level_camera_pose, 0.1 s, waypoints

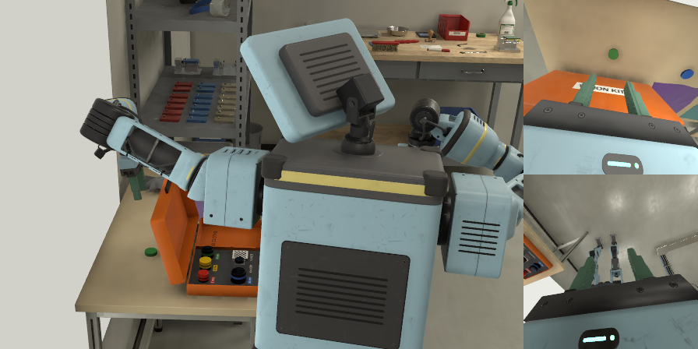R 414 755 1572, 0 100 0, 98 0 -19, 58. L -322 844 1721, 16 99 -1, 8 0 100, 51. Base. Camera 1052, 1 41 91, 100 -3 0
R603689643500600500598500481058 L419711680516599499508500600051 B500500500

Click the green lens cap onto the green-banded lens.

L420718680515599499510500600051 B500499500
